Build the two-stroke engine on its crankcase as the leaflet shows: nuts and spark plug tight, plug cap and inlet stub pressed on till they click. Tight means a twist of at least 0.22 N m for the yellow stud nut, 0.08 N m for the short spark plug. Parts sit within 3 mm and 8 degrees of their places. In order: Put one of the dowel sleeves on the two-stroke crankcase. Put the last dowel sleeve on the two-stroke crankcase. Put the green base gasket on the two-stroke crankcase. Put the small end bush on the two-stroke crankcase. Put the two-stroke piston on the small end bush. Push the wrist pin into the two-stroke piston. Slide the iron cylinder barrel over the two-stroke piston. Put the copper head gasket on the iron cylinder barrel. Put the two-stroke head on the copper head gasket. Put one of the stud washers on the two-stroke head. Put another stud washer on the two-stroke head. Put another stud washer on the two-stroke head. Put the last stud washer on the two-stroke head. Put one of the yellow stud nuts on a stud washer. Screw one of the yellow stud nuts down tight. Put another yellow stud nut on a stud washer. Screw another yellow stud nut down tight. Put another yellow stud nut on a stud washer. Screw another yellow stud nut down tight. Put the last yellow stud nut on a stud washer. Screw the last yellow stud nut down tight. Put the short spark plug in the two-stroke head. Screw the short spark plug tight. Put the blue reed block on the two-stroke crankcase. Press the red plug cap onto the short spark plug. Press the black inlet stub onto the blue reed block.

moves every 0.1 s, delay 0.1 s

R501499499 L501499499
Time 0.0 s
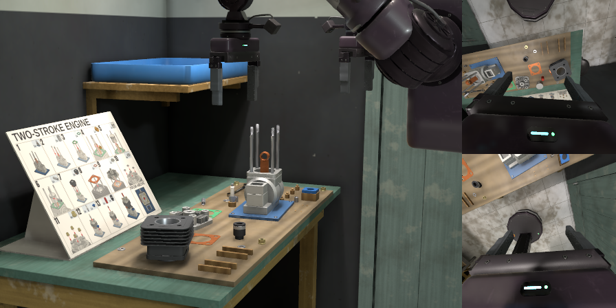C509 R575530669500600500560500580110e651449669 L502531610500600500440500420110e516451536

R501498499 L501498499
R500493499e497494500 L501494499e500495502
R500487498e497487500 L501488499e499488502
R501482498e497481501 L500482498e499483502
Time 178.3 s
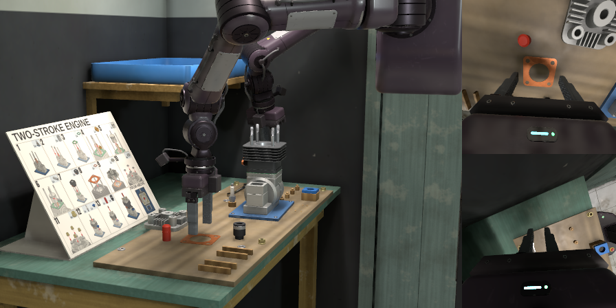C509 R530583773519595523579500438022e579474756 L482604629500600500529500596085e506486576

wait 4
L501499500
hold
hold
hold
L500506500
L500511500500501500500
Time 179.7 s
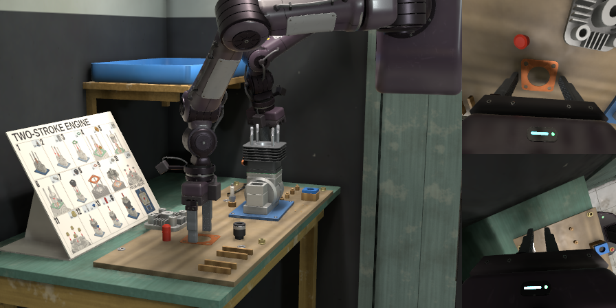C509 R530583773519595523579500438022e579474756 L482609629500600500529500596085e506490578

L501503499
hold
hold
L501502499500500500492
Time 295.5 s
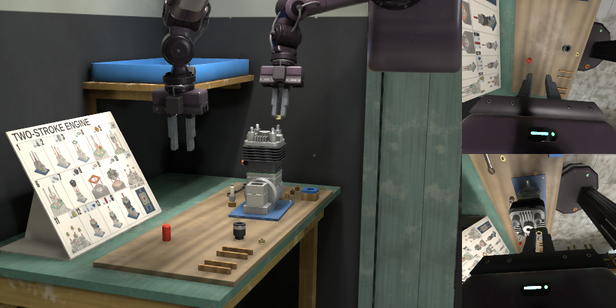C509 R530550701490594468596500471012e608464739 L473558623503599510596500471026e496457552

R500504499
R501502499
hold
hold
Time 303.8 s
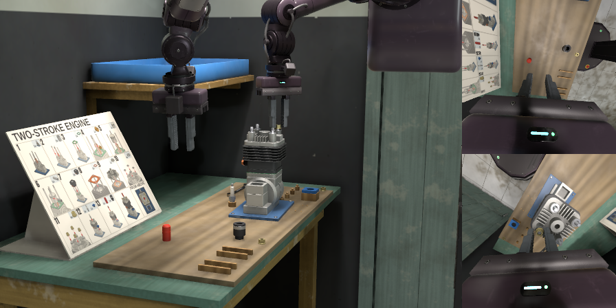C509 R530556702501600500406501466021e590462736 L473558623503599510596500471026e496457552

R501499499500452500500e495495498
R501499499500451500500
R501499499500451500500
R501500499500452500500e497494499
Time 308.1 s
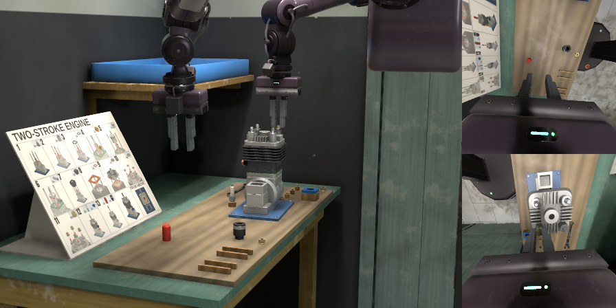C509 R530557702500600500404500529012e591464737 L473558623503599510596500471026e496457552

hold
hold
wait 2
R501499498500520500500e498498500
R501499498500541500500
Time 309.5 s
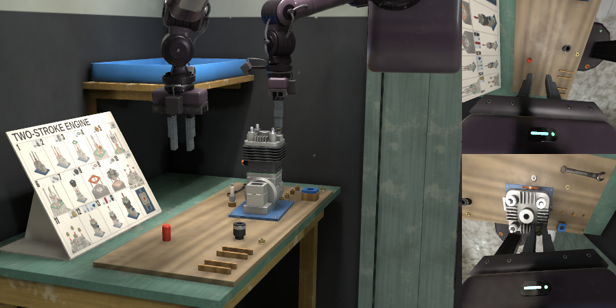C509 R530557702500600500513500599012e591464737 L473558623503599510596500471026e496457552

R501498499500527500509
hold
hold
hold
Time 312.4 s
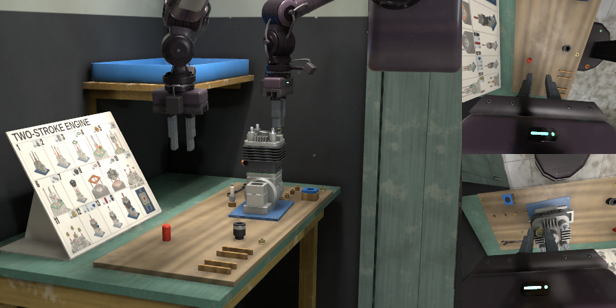C509 R530557702500600500472500404021e588457735 L473558623503599510596500471026e496457552

R501499499500450501500
R501499499500449500500e497501499
R501499499500449500500
R501499499500449500500
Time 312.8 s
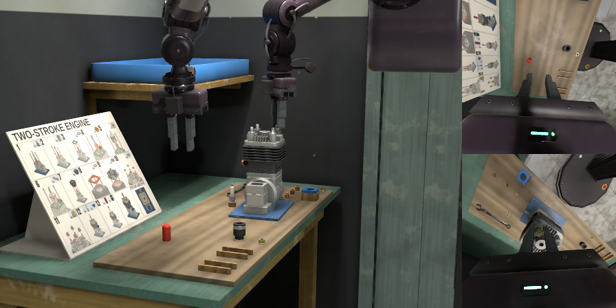C509 R530557702500600500539500408021e588455735 L473558623503599510596500471026e496457552

R501499499500450500500
R501499499500450500500e498503500
R501500499500453500500
R501500500500471500500
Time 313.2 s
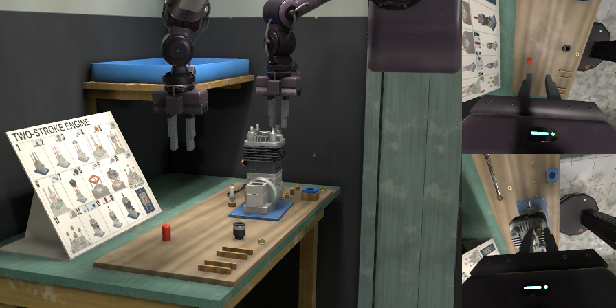C509 R530557702500600500596500471021e588455735 L473558623503599510596500471026e496457552

R501499499500490500500
hold
R501499499500500500479
hold
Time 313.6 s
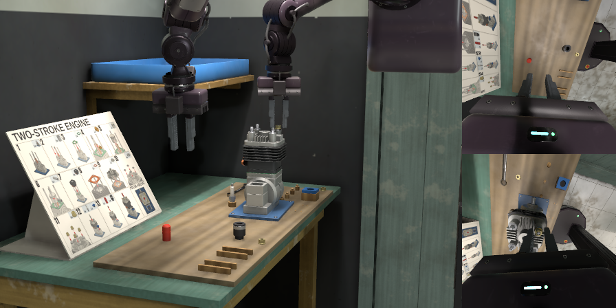C509 R530557702500600500600500497021e588455735 L473558623503599510596500471026e496457552

hold
hold
hold
R501499499
R501499499500504500500
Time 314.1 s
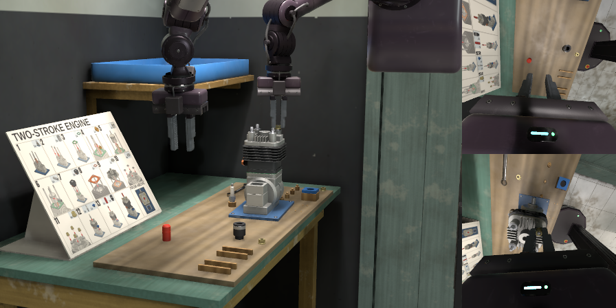C509 R530557702500600500600500497012e589455735 L473558623503599510596500471026e496457552

R501499499500523500500
R501499499500542500500
R501499499500550500500
R501499499500552500500e498503500
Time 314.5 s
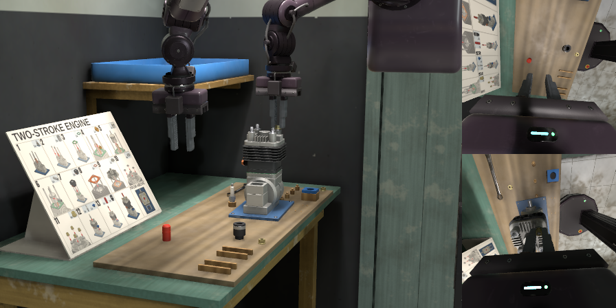C509 R530557702500600500589500455012e589457735 L473558623503599510596500471026e496457552

R501499499500552500500
R501499499500552500500
R501499499500552500500
R501499499500552500500
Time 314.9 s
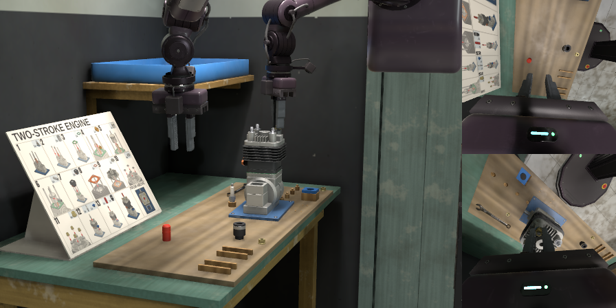C509 R530557702500600500529500404012e590459736 L473558623503599510596500471026e496457552

R501499499500552500500e495502498
R501499499500552500500
R501499499500552500500
R501499499500552500500
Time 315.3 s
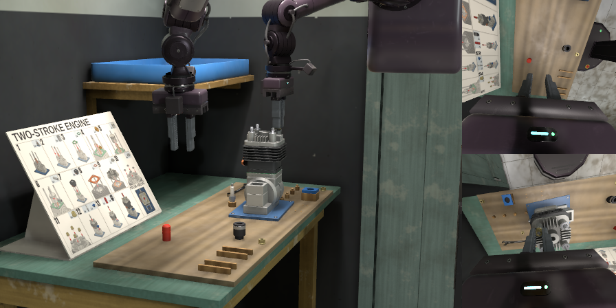C509 R530557702500600500451500413012e590461736 L473558623503599510596500471026e496457552

R501498499500553500500
R501498499500553500500e498502500
R501498499500552500500
R501498499500552500500
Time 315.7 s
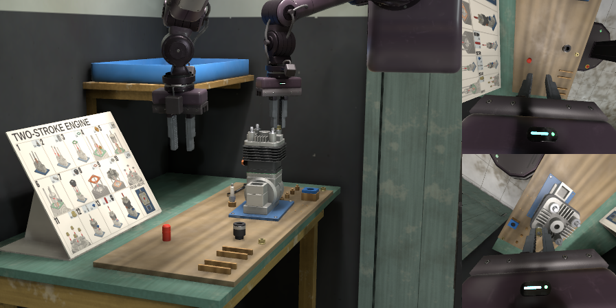C509 R530557702500600500403500475012e591463736 L473558623503599510596500471026e496457552

R501498499500552500500e497503499
R501498499500552500500
R501498499500552500500e495498498
R501498499500552500500e496494499
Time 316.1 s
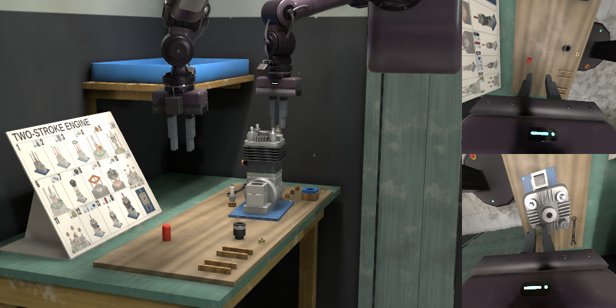C509 R530557702500600500415500553012e591465737 L473558623503599510596500471026e496457552

R501498499500552500500
R501498499500552500500
R501498499500552500500e497502499
R501498499500552500500
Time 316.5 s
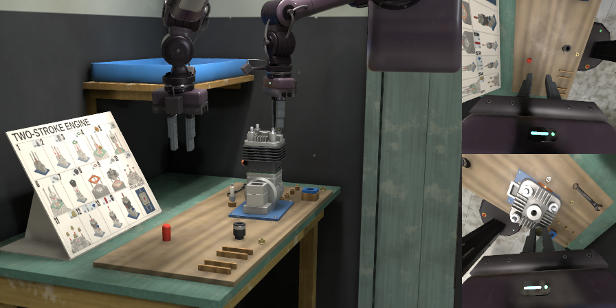C509 R530557702500600500479500598012e591465737 L473558623503599510596500471026e496457552

R501498499500552500500
R501498499500549500500
R501498499500530500500
hold
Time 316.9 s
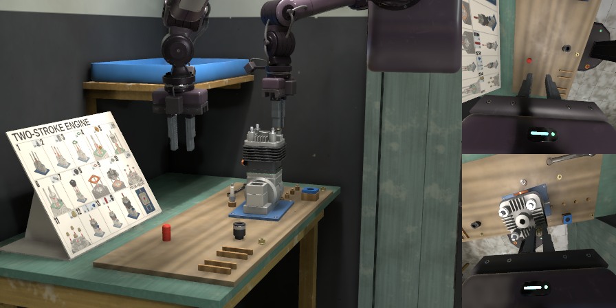C509 R530557702500600500550500587012e591467737 L473558623503599510596500471026e496457552

hold
R501498499500500500500
hold
hold
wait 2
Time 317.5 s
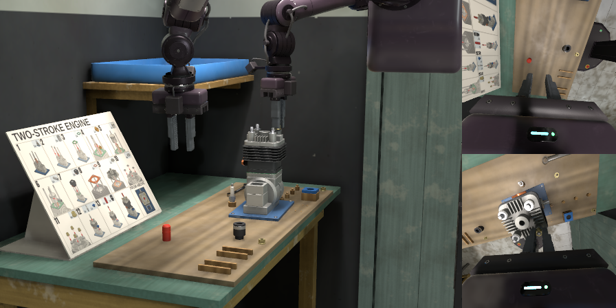C509 R530557702500600500553500585012e591467737 L473558623503599510596500471026e496457552

hold
R501498499500500500510
R501498499500500500509
hold
hold
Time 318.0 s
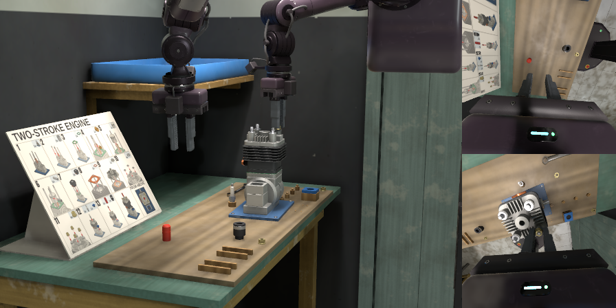C509 R530557702500600500553500585022e591467737 L473558623503599510596500471026e496457552

R501499499500499500500
R501500499500495500500
R501500499500492500500
R501499499500491500500e498496500
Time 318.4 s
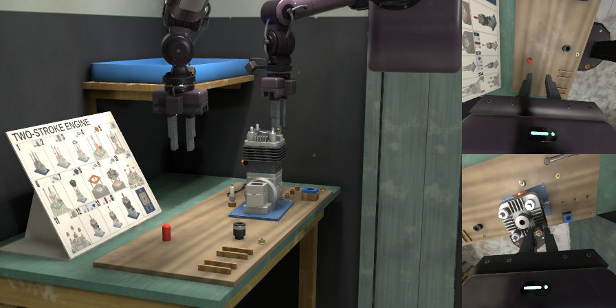C509 R530557702500600500548500587021e591467737 L473558623503599510596500471026e496457552

R501499499500484500500
R501499498500468500500
R501499498500455500500
R501499499500450500500e496495499
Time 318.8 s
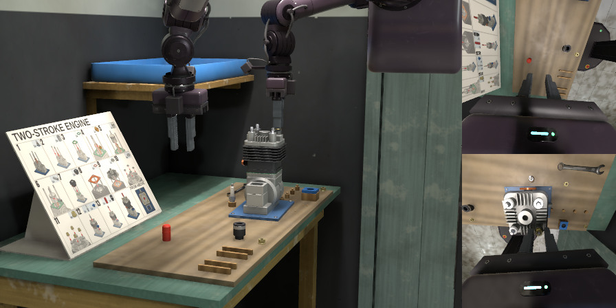C509 R530557702500600500513500599021e591466737 L473558623503599510596500471026e496457552

R501499499500449500500
R501500499500449500500
R501500499500450501500e496496498
R501499499500450501500
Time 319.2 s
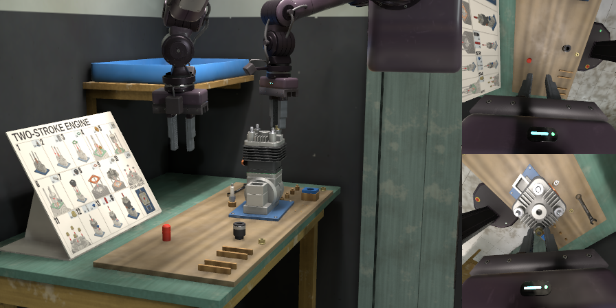C509 R530557702501600500447501585021e590464737 L473558623503599510596500471026e496457552

R501498499500449500500
R501499499500449500500
R501499499500449500500e495494498
R501499499500450500500
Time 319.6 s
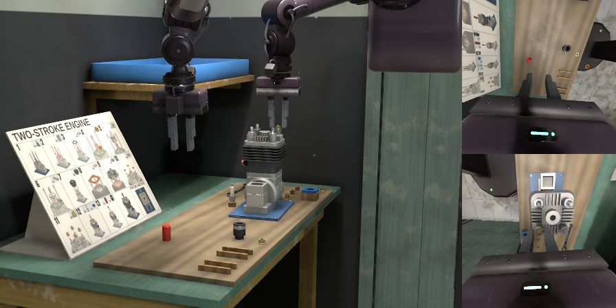C509 R530557702500600499401500513021e590463736 L473558623503599510596500471026e496457552

R501499499500450500500
R501499499500449501500
R501499499500449501500e496494498
R501499499500450500500
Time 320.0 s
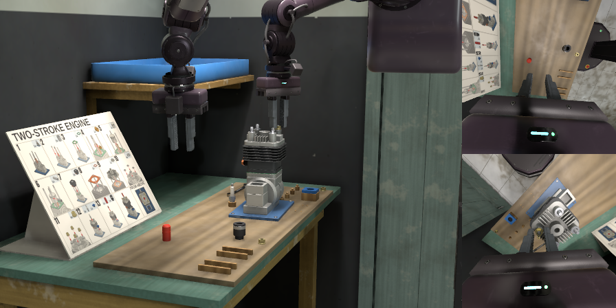C509 R530557702500600500421500439021e590461736 L473558623503599510596500471026e496457552

R501499499500450500500
R501500499500449500500e495494498
R501500499500449501500
R500499499500449501500
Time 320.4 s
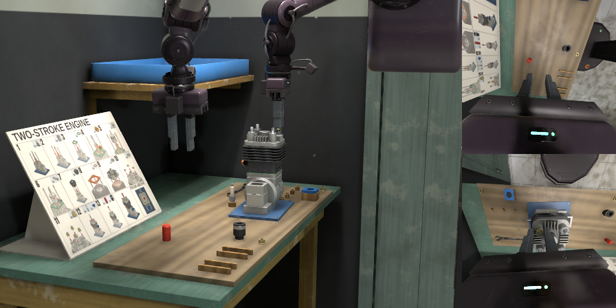C509 R530557702500600500487500401021e589458735 L473558623503599510596500471026e496457552

R501499499500449500500
R501499499500450500500e493493496
R501499499500450500500
R501498498500449500500e498502500
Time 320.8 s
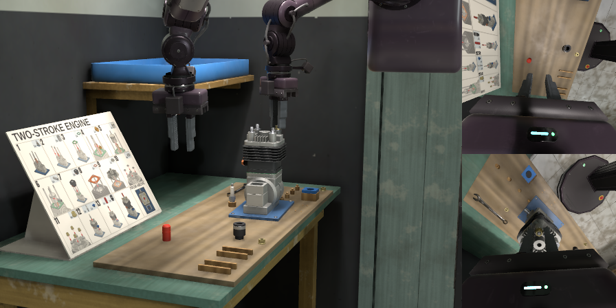C509 R530557702500600500560500420021e588456735 L473558623503599510596500471026e496457552

R501499498500449500500
R501500500500450500500
R501499500500458500500
R501499499500477500500
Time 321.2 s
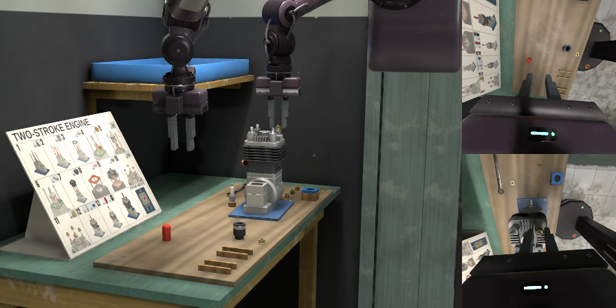C509 R530557702500600500599500484021e588455735 L473558623503599510596500471026e496457552

hold
hold
R501499499500501501479
hold
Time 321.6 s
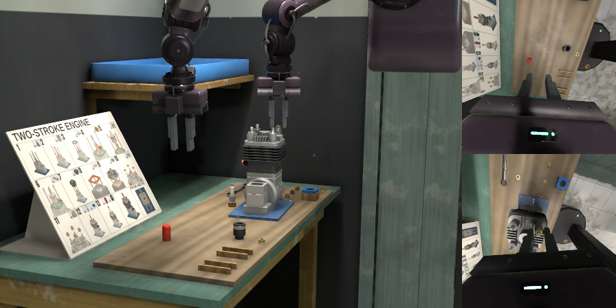C509 R530557702500600500600500497021e588455735 L473558623503599510596500471026e496457552

R501499499500500500500
hold
hold
hold
R501499499500508500500
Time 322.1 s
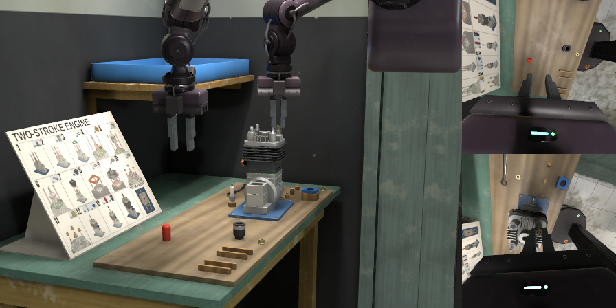C509 R530557702500600500600500497012e589455735 L473558623503599510596500471026e496457552

R501499499500529500500
R501499499500546500500e498503500
R501499499500551500500
R501499499500552500500
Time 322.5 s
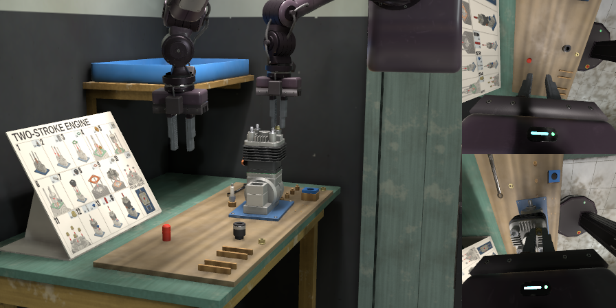C509 R530557702500600500591500458012e589456735 L473558623503599510596500471026e496457552

R501499499500552500500
R501499499500552500500e498503500
R501499499500552500500
R501499499500552500500
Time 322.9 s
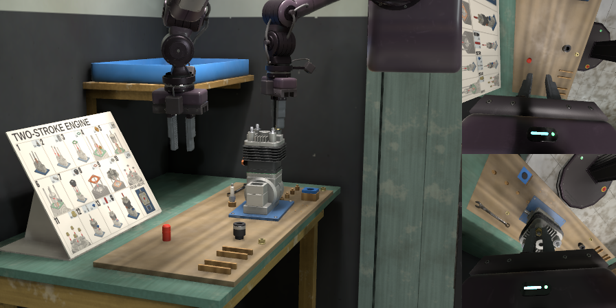C509 R530557702500600500533500405012e589459736 L473558623503599510596500471026e496457552

R501499499500552500500
R501499499500552500500e498503500
R501499499500552500500
R501499499500552500500
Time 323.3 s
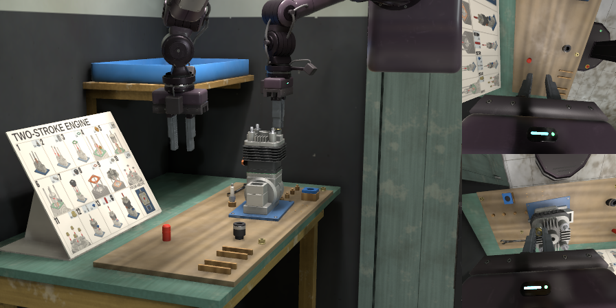C509 R530557702500600500454500411012e590461736 L473558623503599510596500471026e496457552

R501499499500552500500
R501499499500552500500e498502500
R501499499500552500500
R501499499500552500500
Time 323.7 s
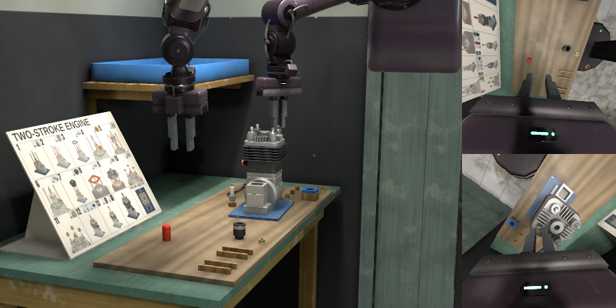C509 R530557702500600500404500471012e590463736 L473558623503599510596500471026e496457552

R501499499500552500500
R501499499500552500500e498502500
R501498499500552500500
R501498499500552500500e497499499
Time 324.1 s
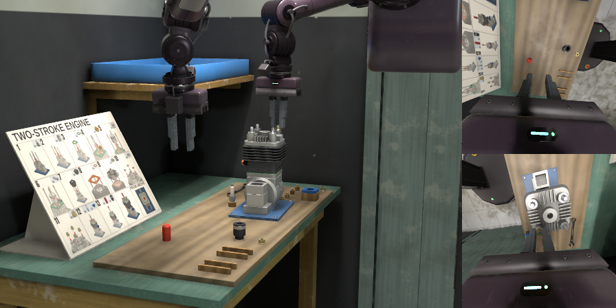C509 R530557702500600500413500549012e591465737 L473558623503599510596500471026e496457552

R501498499500552500500e495495498
R501498499500552500500
R501498499500552500500
R501498499500552500500e497502499
